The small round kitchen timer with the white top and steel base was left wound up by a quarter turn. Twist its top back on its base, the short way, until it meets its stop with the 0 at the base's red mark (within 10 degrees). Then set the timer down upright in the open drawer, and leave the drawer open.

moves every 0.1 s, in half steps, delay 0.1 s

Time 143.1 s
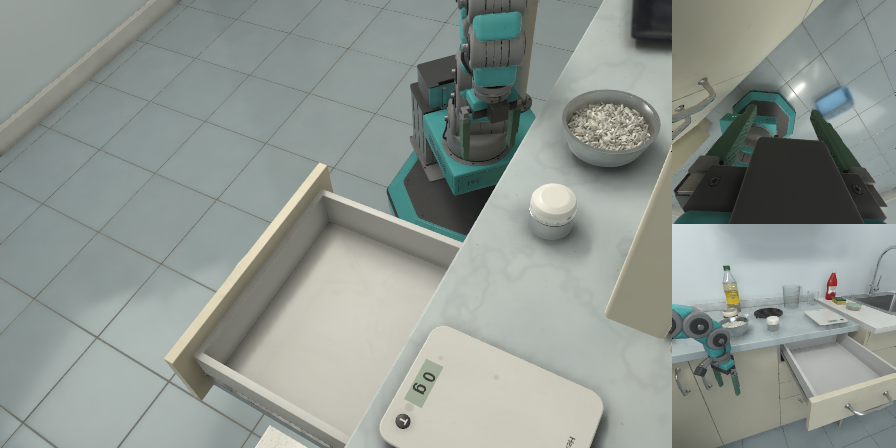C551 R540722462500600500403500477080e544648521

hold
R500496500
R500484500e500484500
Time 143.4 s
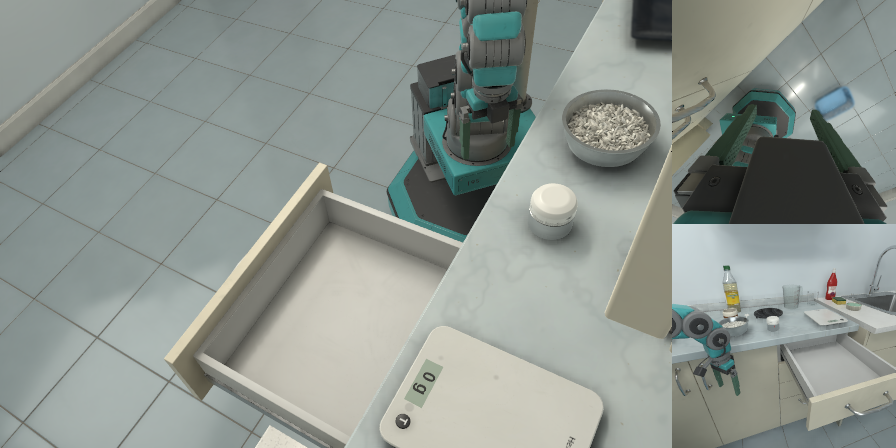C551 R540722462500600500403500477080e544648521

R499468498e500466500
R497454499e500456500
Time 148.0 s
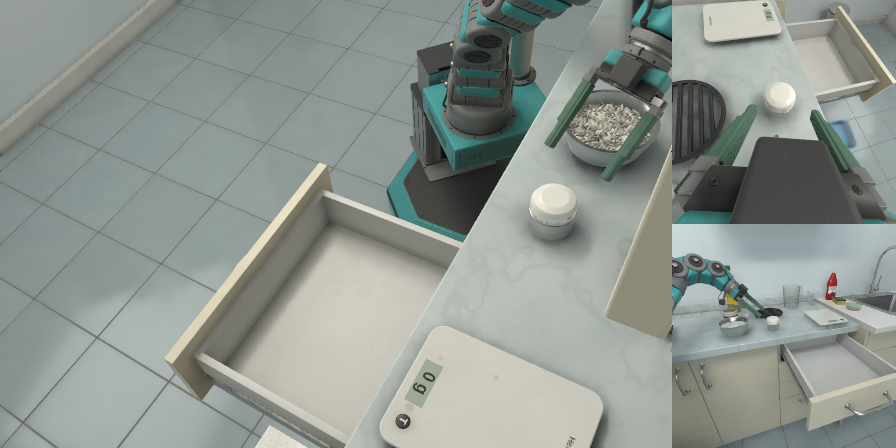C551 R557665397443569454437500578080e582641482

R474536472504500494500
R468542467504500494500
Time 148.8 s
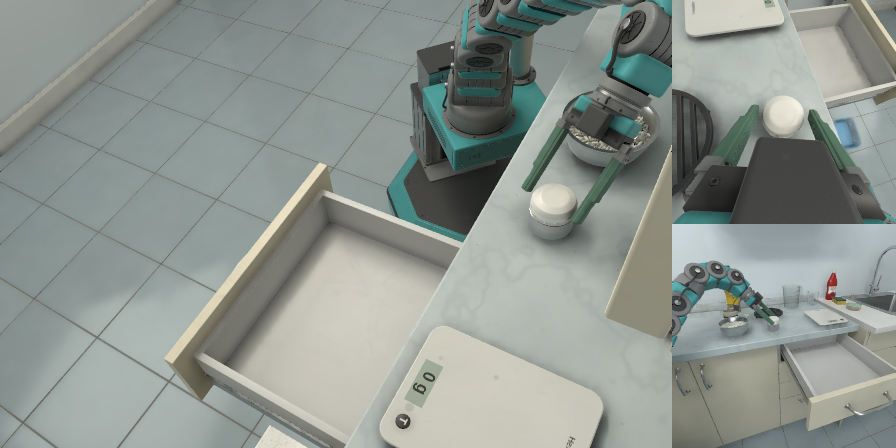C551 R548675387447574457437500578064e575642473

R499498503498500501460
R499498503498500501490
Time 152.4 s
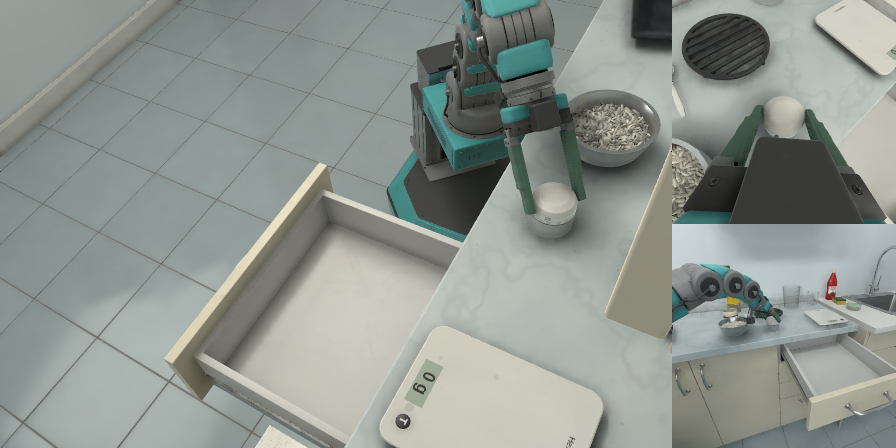C551 R550675387518573434404500474060e537631494

R500514500501466502500
R502514499501466502500
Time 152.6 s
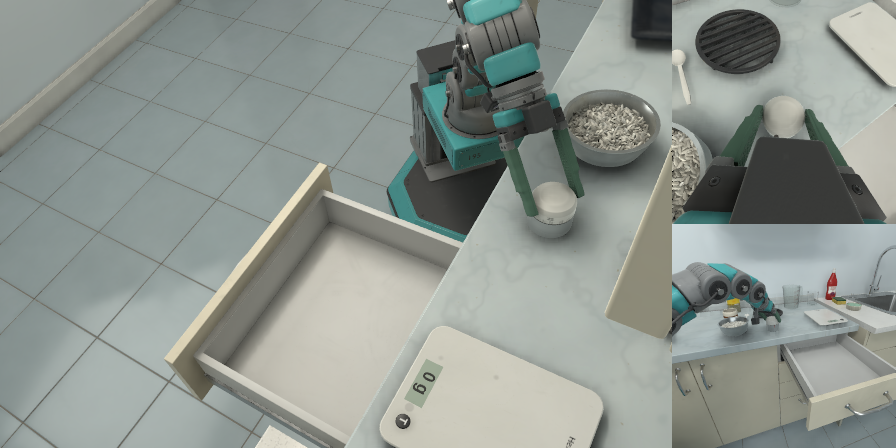C551 R550675387529573438409500458060e530634491

R501512497501466502500
R501514497501466502500
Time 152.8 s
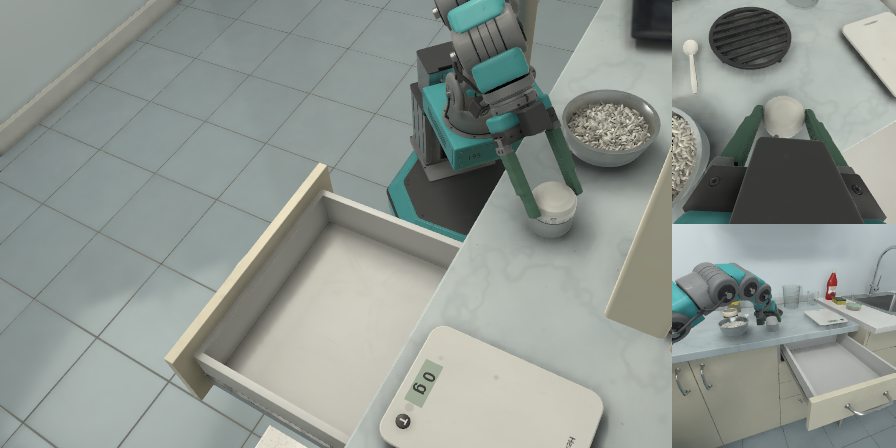C551 R550675387534573441414500450060e528635489

R501512497501468502500
R501514497501470502500
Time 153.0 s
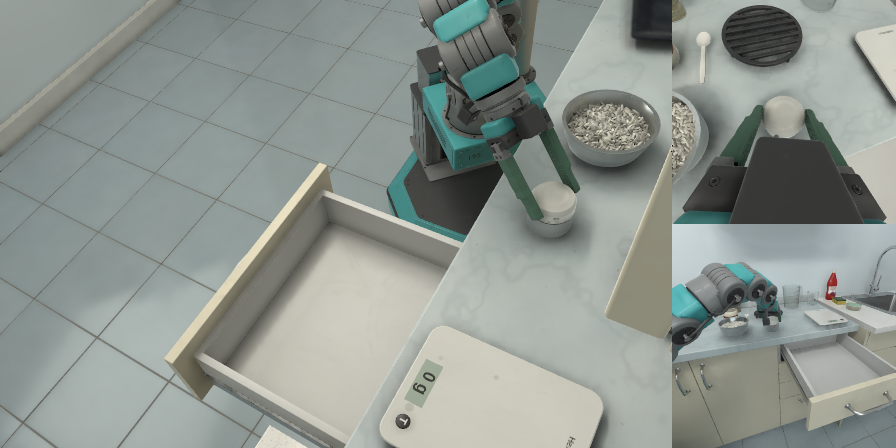C551 R551675387542573446421500439060e526637485

R501514497501472502500
R503512497501478502500
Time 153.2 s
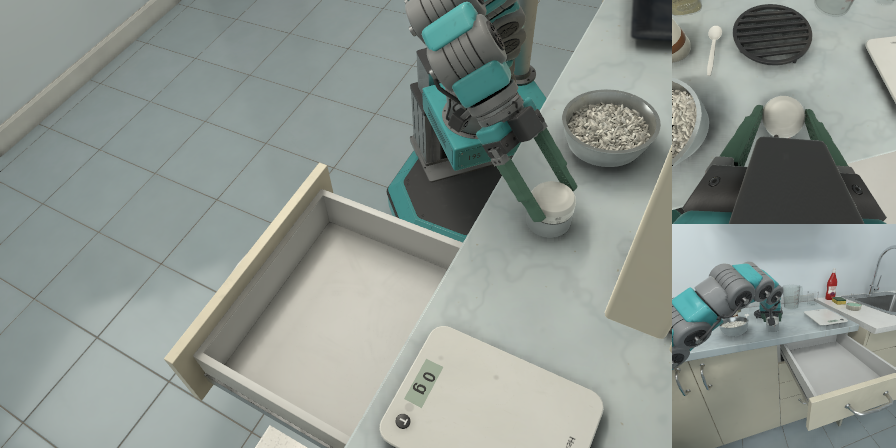C551 R550675388547573451428500431060e525640481

R503512497501484502500
R503512497501490502500
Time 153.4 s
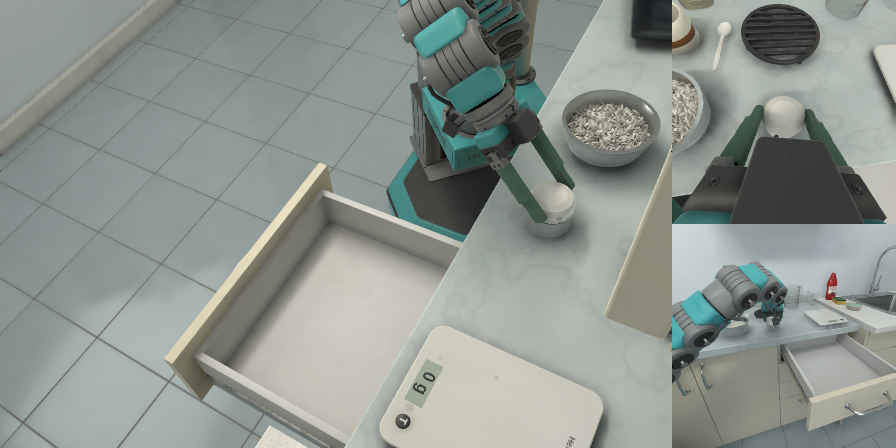C551 R550675388551573454433500426060e525643476

hold
hold
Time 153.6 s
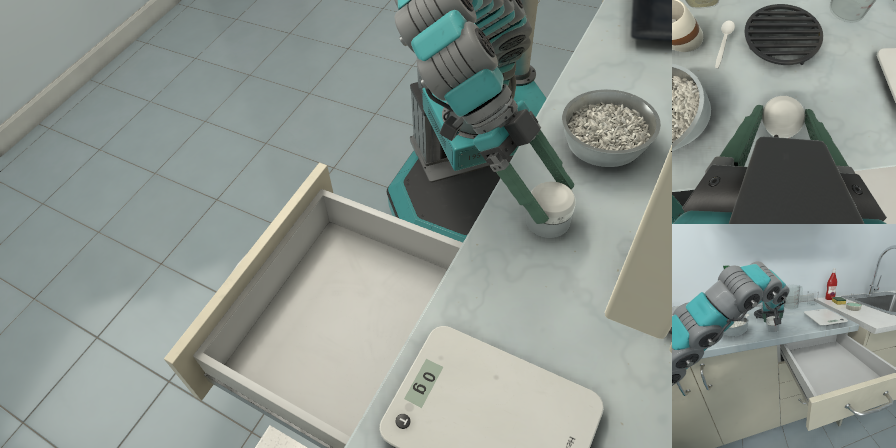C551 R551675388552573456435500424060e525644474

R501498497
R495484498e499496492
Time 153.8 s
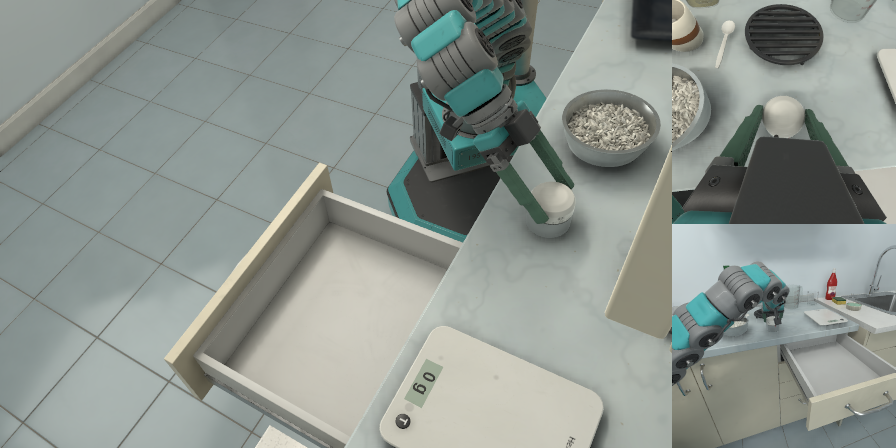C551 R550675387552574456435500424060e526644473

R476474494498512501500e488480507
R447474491497526499500e483480522
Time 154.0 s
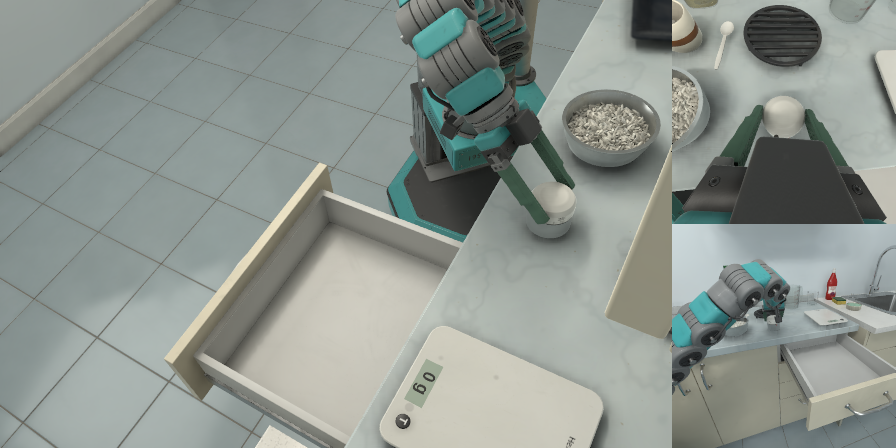C551 R548673386549574455433500426060e525643473

R423476483497540499500e484482526
R402484474500550500500e485484521
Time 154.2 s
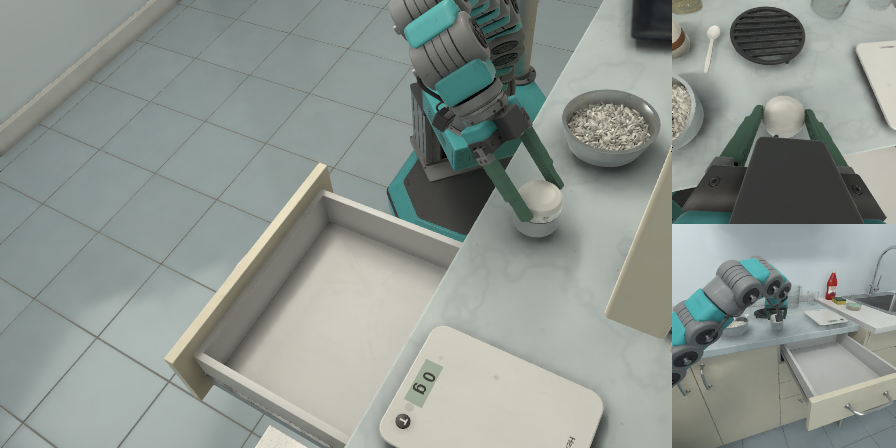C551 R540670384543573447423499436060e523641476

R395488472500556500500e489486517
R390492472500556500500
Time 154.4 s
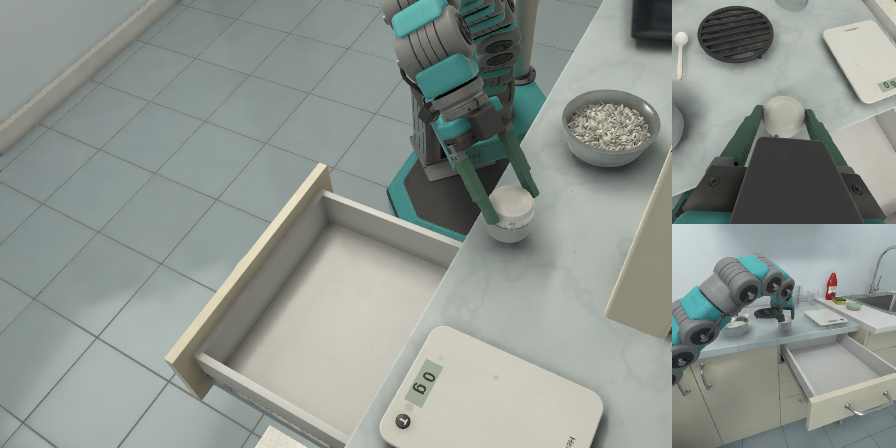C551 R529669381531574440412500453060e522640477

R391498474498556501500
R386506472498556501500
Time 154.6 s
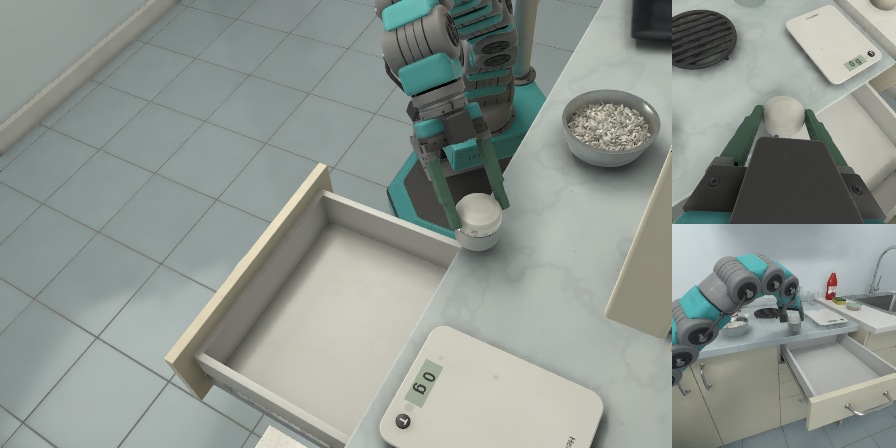C551 R520669379522574436406500467060e522639477

R385516474500554500500
R384528472498552501500
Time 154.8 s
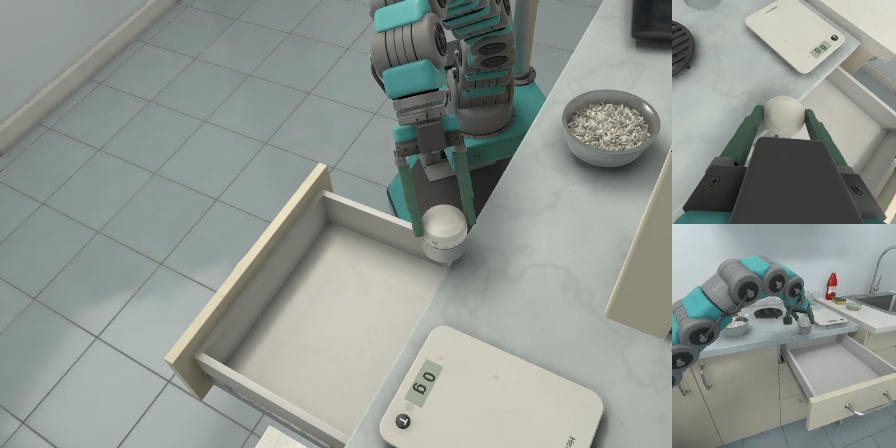C551 R508670375508574433401500487060e521640477

R389538475498546501500
R394546477498542501500
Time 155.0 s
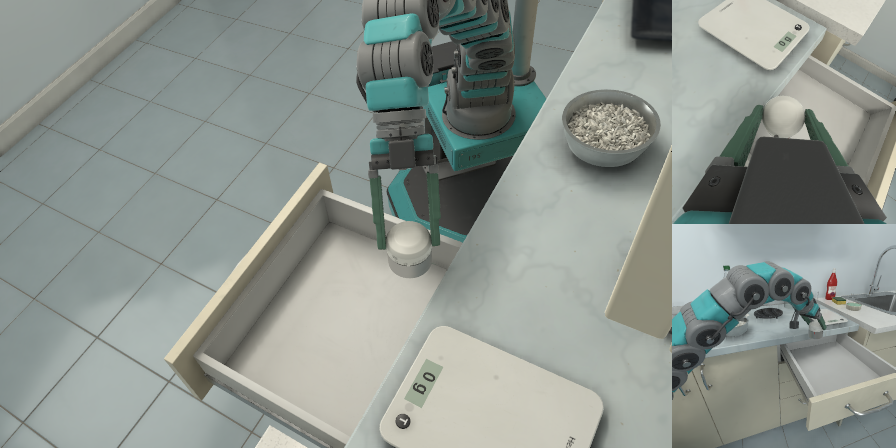C551 R493675372494574433400500509060e519643472

R399558477498540501500
R410570479498536501500
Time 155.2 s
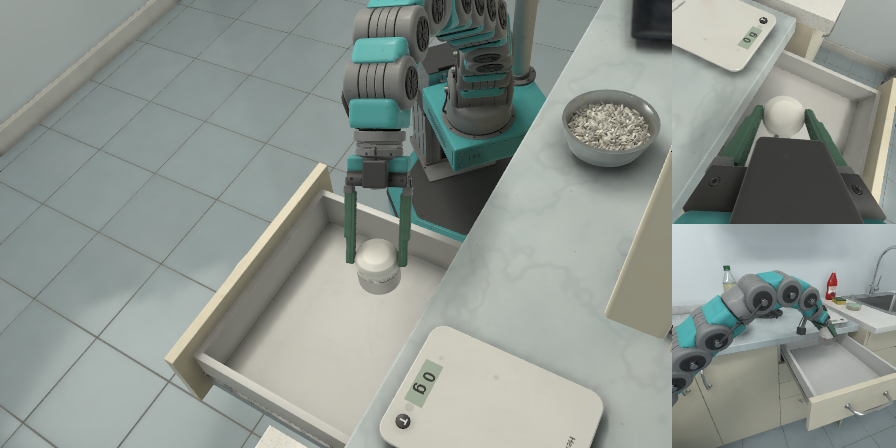C551 R484679369486573434402500521060e518645471

R428580485498528501500
R447592491500520500500
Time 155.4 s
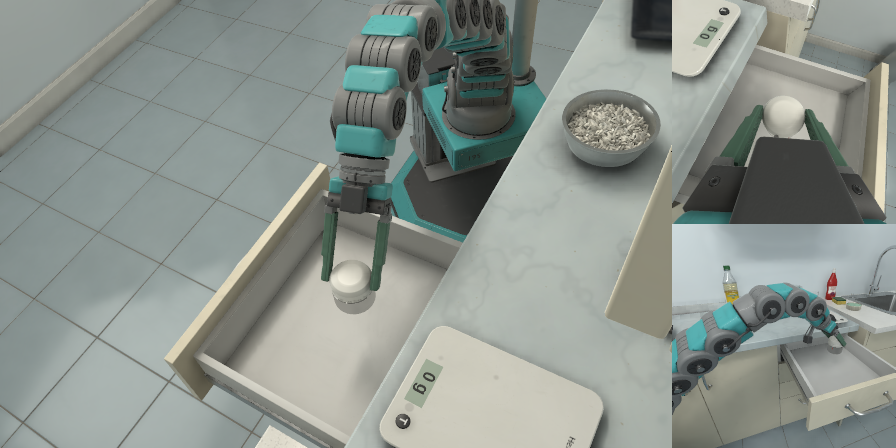C551 R473690366476573436406500535060e514650467

R466588496500514500500
R485578500
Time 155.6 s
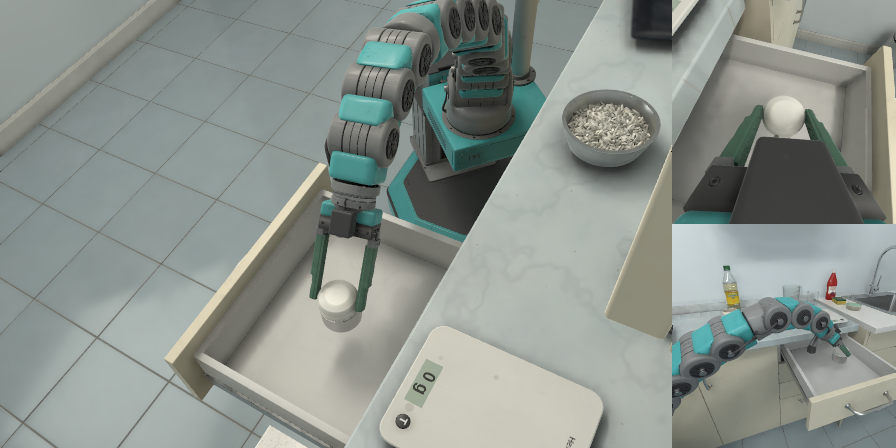C551 R469698366473573437408500539060e513652466

R495556504
R500538504
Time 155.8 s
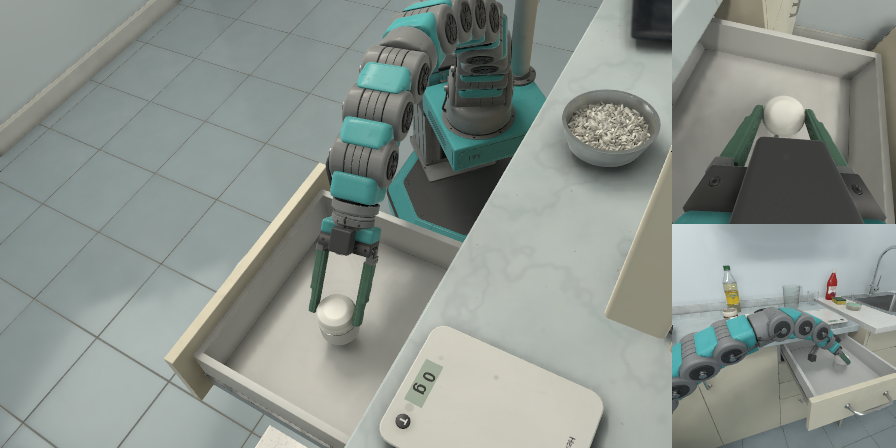C551 R468706366472573437409500540060e512654466

R503520503
hold
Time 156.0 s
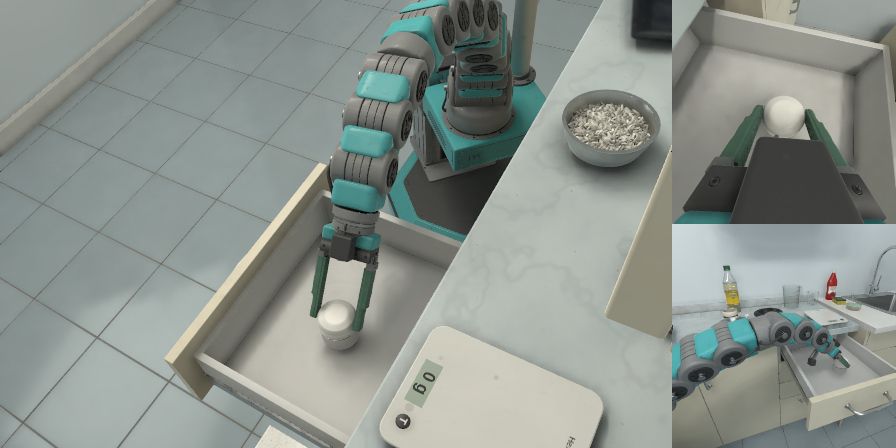C551 R468710366472573437408500540060e511655466

hold
hold
hold
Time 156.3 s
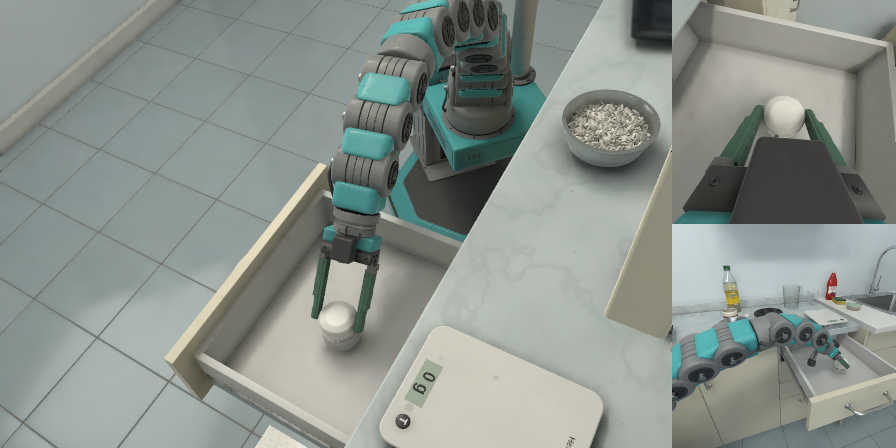C551 R468710366472573438408500540060e511655466

hold
hold
R503496503
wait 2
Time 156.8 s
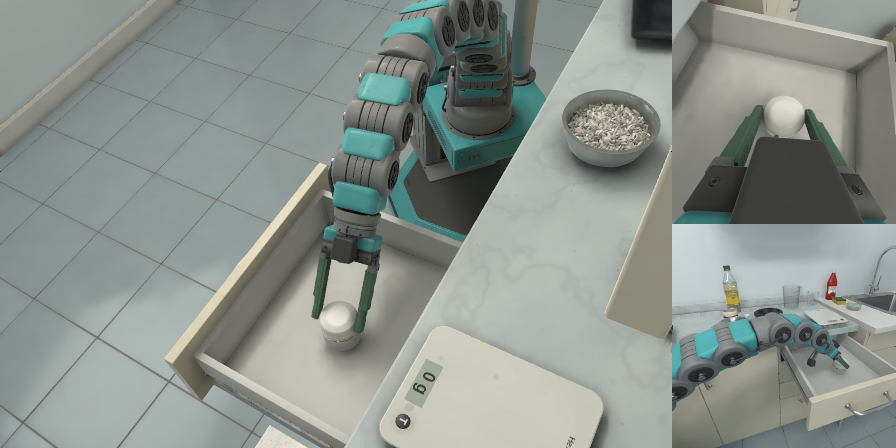C551 R468710366472573438408500540060e511655466

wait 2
R501498502
R501502502
R501504502
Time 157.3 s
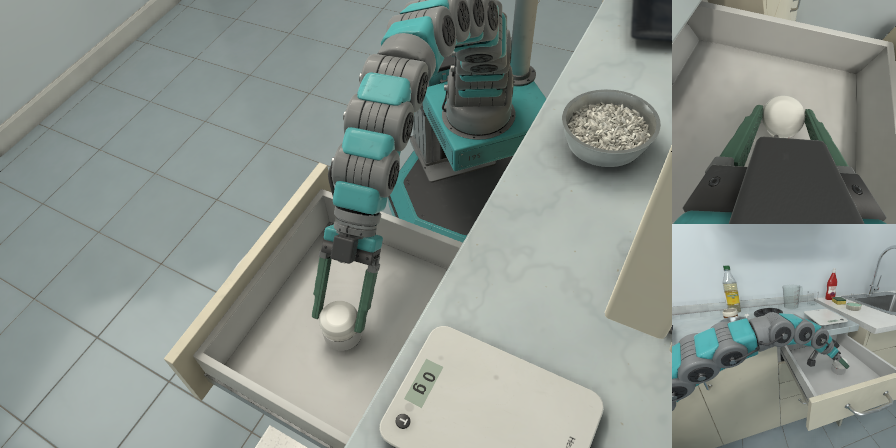C551 R468710366472573438408500540060e511655466

R501504502
R501504502
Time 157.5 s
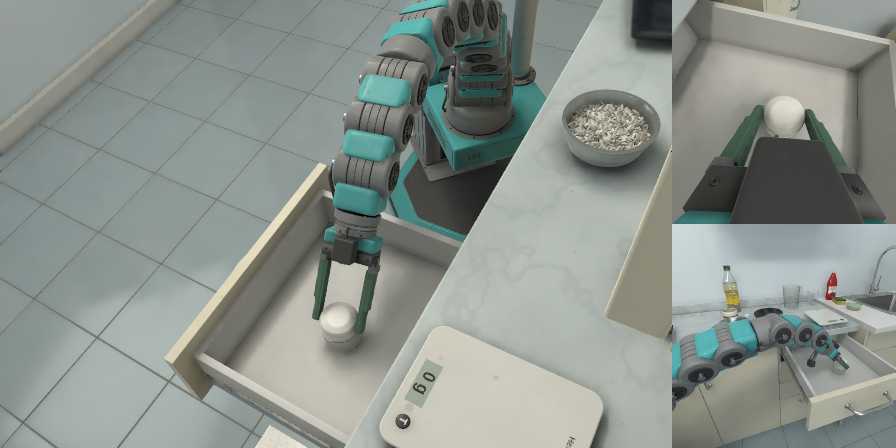C551 R468711366472573438408500540060e511655466

R501504502
R501498502
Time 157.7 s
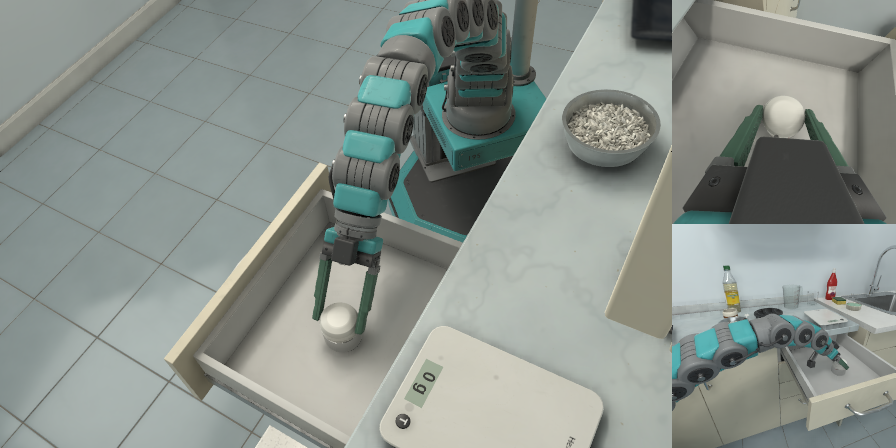C551 R468711366472573437408500540060e511655467

hold
hold
hold
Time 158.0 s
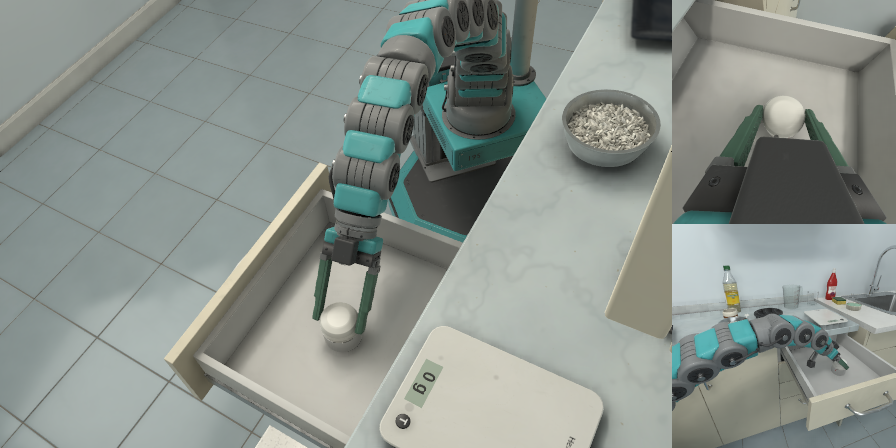C551 R468711366472573437408500540060e511655466

hold
hold
R501498502500500500519
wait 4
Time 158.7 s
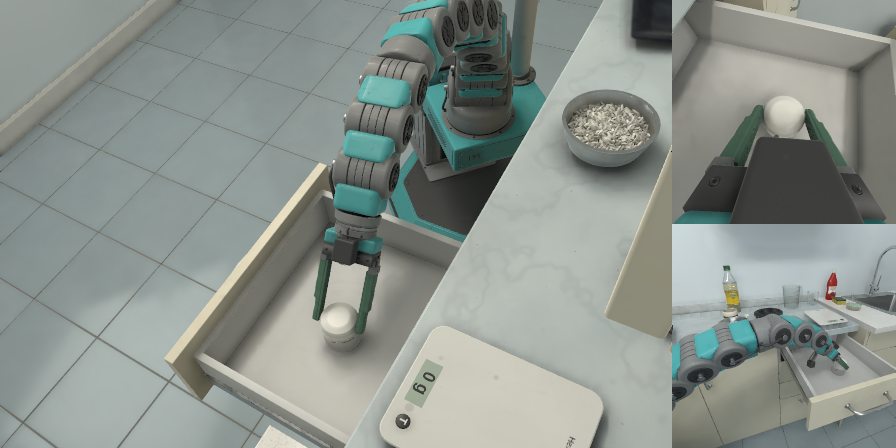C551 R468711366472573438408500540064e511655467

hold
hold
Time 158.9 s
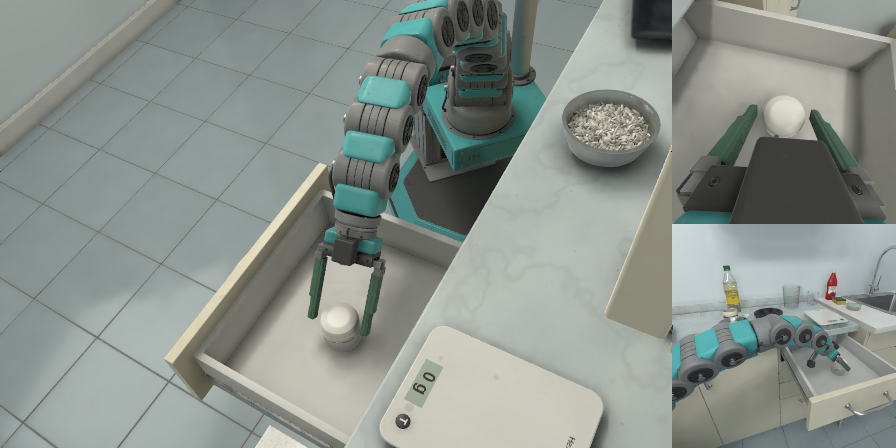C551 R468712366472573438408500540079e511655467

R502484506
R505464513
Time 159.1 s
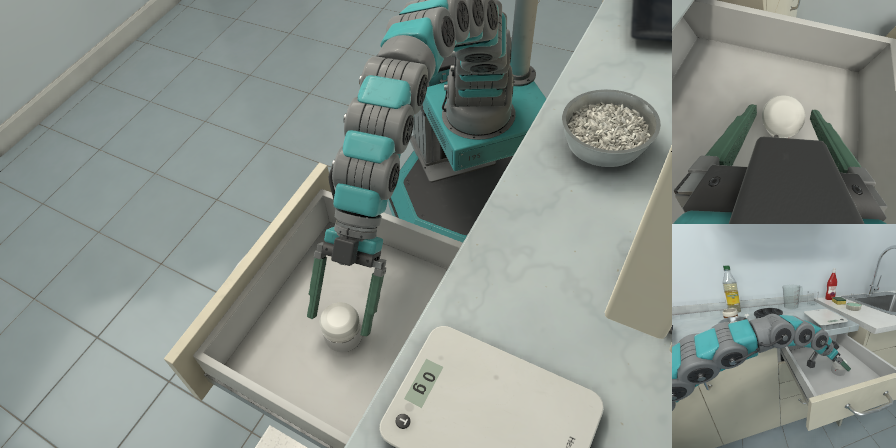C551 R468711366472573438408500540079e511655467

R511440523
R515422533
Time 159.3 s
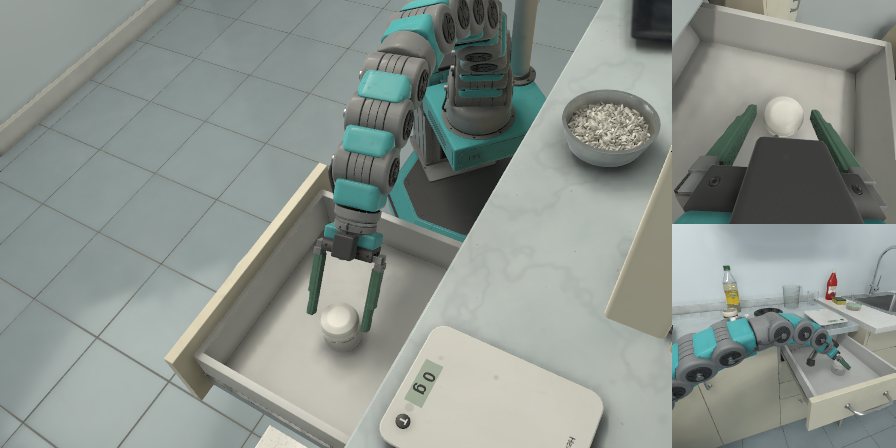C551 R469708367472573437408500540079e511654468

R519412538
R520410541
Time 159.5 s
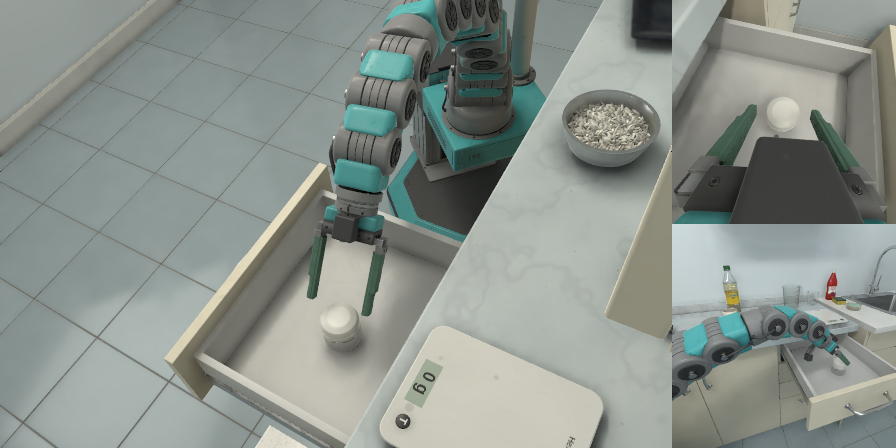C551 R470697371472573437409500540079e514647473

R519426538
R513442527
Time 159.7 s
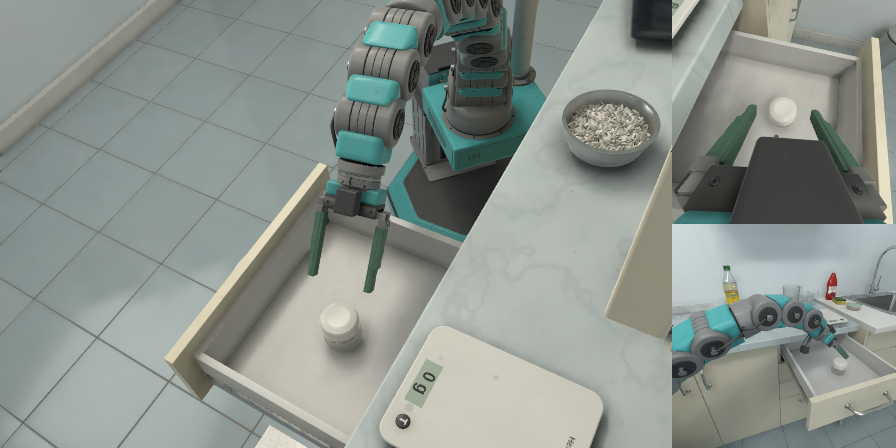C551 R473688376472573437408500540079e516643477

R507468517
hold
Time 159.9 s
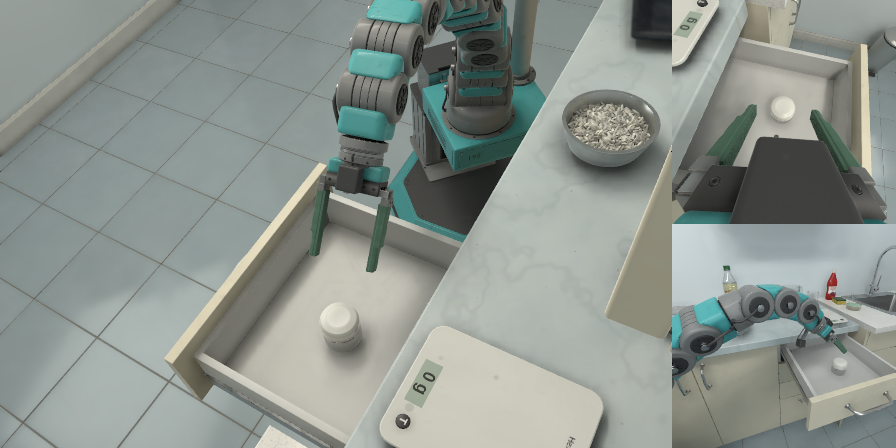C551 R474684378472573437408500540079e516642478

R501498502
hold
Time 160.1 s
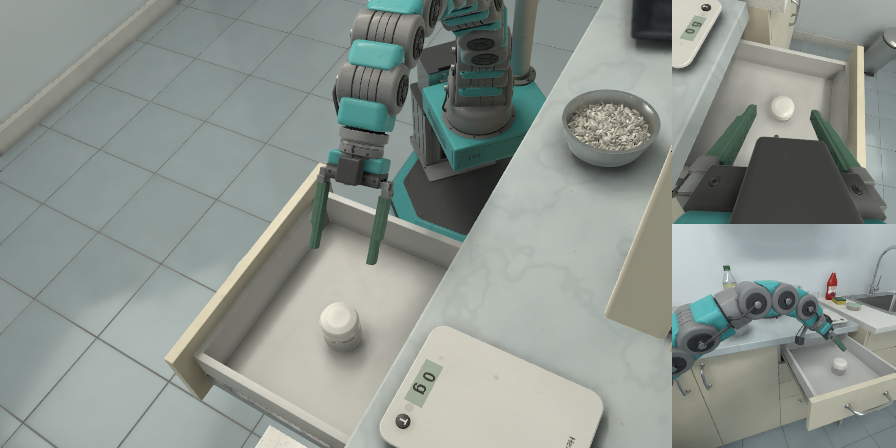C551 R474683378472573437408500540079e516642478

hold
hold
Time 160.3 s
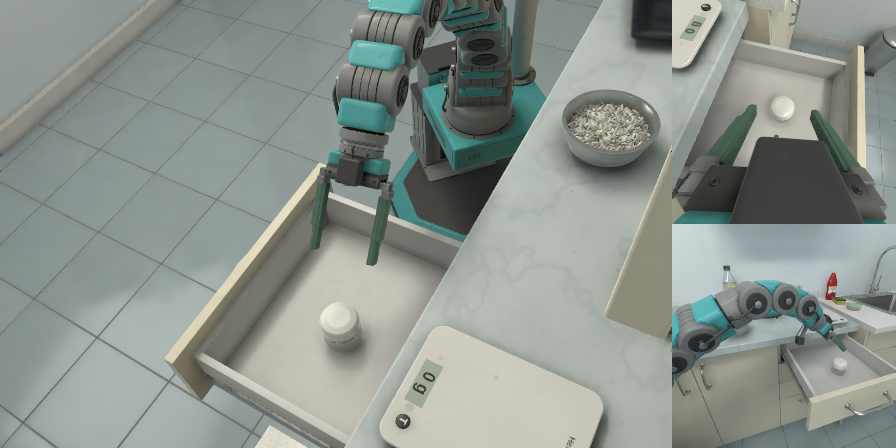C551 R474683378472573437408500540079e516642478

hold
hold
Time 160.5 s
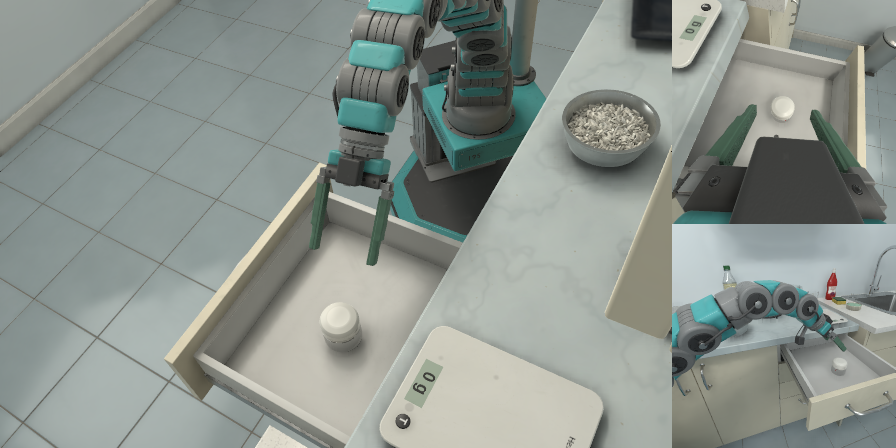C551 R474683378472573438408500540079e516642478

hold
hold
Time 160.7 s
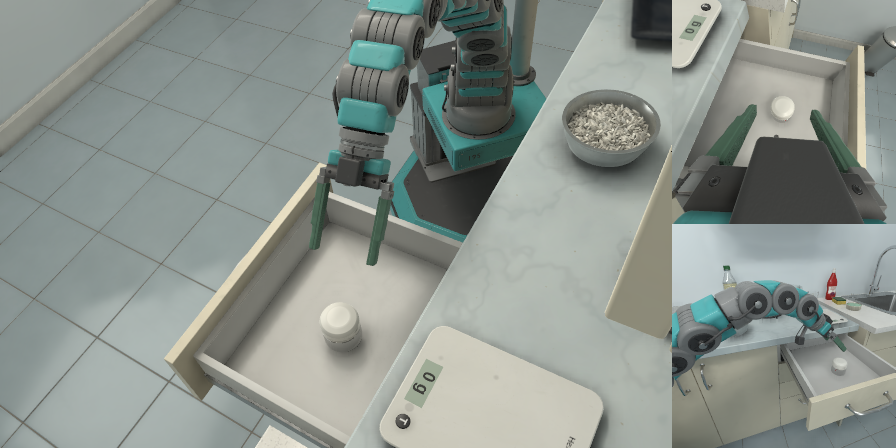C551 R474683378472573438408500540079e516642478

hold
hold
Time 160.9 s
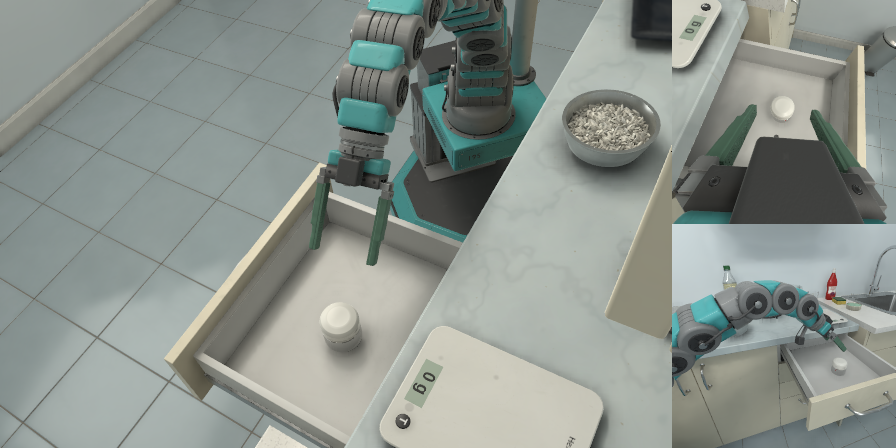C551 R474683378472573438408500540079e516642478

done
